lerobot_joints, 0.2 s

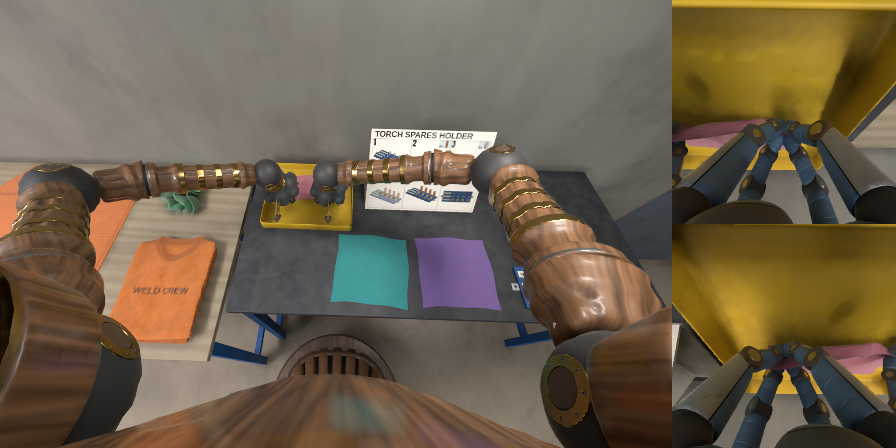R joints 18 71 -109 92 42 -70 44, 718 45 36, 42 0 -91, 64 71 30, 2, tips 0 -9 181, 10 -1 182, 0 12 179, -10 4 183. L joints 49 74 -117 104 40 -60 30, 717 215 36, 43 -1 -91, -64 71 -30, 3, tips 0 10 180, 11 1 182, -1 -12 180, -12 -3 179. Torso joints 469. Base. Camera 107 4 848, 51 2 -86, 3 -100 0
{"right_j1.pos": 17.9, "right_j2.pos": 70.6, "right_j3.pos": -109.4, "right_j4.pos": 91.6, "right_j5.pos": 42.4, "right_j6.pos": -70.0, "right_j7.pos": 43.8, "right_grip.pos": 1, "right_thumb_x.pos": 0.0, "right_thumb_y.pos": -9.4, "right_thumb_z.pos": 180.7, "right_index_x.pos": 10.5, "right_index_y.pos": -1.0, "right_index_z.pos": 181.6, "right_middle_x.pos": -0.2, "right_middle_y.pos": 12.0, "right_middle_z.pos": 179.0, "right_ring_x.pos": -9.9, "right_ring_y.pos": 3.5, "right_ring_z.pos": 183.0, "left_j1.pos": 49.0, "left_j2.pos": 74.2, "left_j3.pos": -116.9, "left_j4.pos": 104.1, "left_j5.pos": 40.4, "left_j6.pos": -59.7, "left_j7.pos": 29.8, "left_grip.pos": 1, "left_thumb_x.pos": 0.0, "left_thumb_y.pos": 10.1, "left_thumb_z.pos": 179.7, "left_index_x.pos": 10.6, "left_index_y.pos": 1.3, "left_index_z.pos": 182.3, "left_middle_x.pos": -1.0, "left_middle_y.pos": -12.4, "left_middle_z.pos": 180.1, "left_ring_x.pos": -12.0, "left_ring_y.pos": -3.4, "left_ring_z.pos": 179.1, "t1.pos": 469.0, "forward.pos": 0.0, "left.pos": 0.0, "turn_left.pos": 0.0}

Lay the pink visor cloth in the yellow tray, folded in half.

{"right_j1.pos": 18.5, "right_j2.pos": 70.5, "right_j3.pos": -109.5, "right_j4.pos": 92.5, "right_j5.pos": 42.3, "right_j6.pos": -70.3, "right_j7.pos": 44.1, "right_grip.pos": 24, "right_thumb_x.pos": 0.0, "right_thumb_y.pos": -41.1, "right_thumb_z.pos": 179.6, "right_index_x.pos": 39.1, "right_index_y.pos": -0.2, "right_index_z.pos": 178.4, "right_middle_x.pos": -0.2, "right_middle_y.pos": 41.0, "right_middle_z.pos": 179.8, "right_ring_x.pos": -39.0, "right_ring_y.pos": 0.0, "right_ring_z.pos": 179.3, "left_j1.pos": 49.4, "left_j2.pos": 74.2, "left_j3.pos": -117.0, "left_j4.pos": 104.8, "left_j5.pos": 40.8, "left_j6.pos": -60.0, "left_j7.pos": 29.7, "left_grip.pos": 29, "left_thumb_x.pos": 0.0, "left_thumb_y.pos": 43.9, "left_thumb_z.pos": 180.0, "left_index_x.pos": 42.3, "left_index_y.pos": -0.1, "left_index_z.pos": 181.1, "left_middle_x.pos": 0.0, "left_middle_y.pos": -44.4, "left_middle_z.pos": 179.9, "left_ring_x.pos": -45.1, "left_ring_y.pos": -0.3, "left_ring_z.pos": 180.8, "t1.pos": 469.0, "forward.pos": 0.0, "left.pos": -0.1, "turn_left.pos": 0.0}
